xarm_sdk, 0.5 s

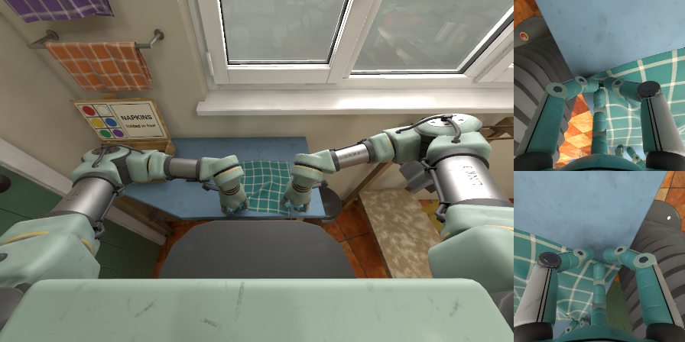R 370 -138 13, 0 0 -100, -97 26 0, 15, tips 0 -17 145, 12 7 144, -13 7 144. L 362 80 13, 0 0 -100, 97 26 0, 8, tips 0 16 144, 9 -5 143, -9 -5 143. Base. Head 0 54. Camera 99 0 619, 58 0 -82, 0 -100 0
right.set_servo_cartesian([370.1, -137.9, 12.9, -179.9, -0.1, -104.9])
right.set_gripper_position(87)
right.move_thumb(0.0, -16.9, 144.7)
right.move_index(12.4, 7.2, 144.2)
right.move_middle(-12.8, 7.2, 144.3)
left.set_servo_cartesian([361.8, 79.7, 12.8, 179.9, 0.1, 105.2])
left.set_gripper_position(47)
left.move_thumb(0.0, 15.6, 143.9)
left.move_index(8.9, -4.9, 142.8)
left.move_middle(-8.9, -4.7, 143.0)
base.move(0.0, 0.0, 0.0)
head.move(-0.1, 54.4)

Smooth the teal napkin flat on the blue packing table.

right.set_servo_cartesian([369.9, -137.7, 13.1, -179.9, 0.0, -104.8])
right.set_gripper_position(0)
right.move_thumb(0.0, -3.5, 139.3)
right.move_index(-4.5, -2.1, 135.0)
right.move_middle(3.7, -2.6, 134.7)
left.set_servo_cartesian([361.5, 79.7, 12.9, 179.9, 0.1, 105.2])
left.set_gripper_position(0)
left.move_thumb(0.0, 9.6, 142.2)
left.move_index(1.3, -1.1, 139.6)
left.move_middle(-0.7, -1.0, 140.1)
base.move(0.0, 0.1, 0.0)
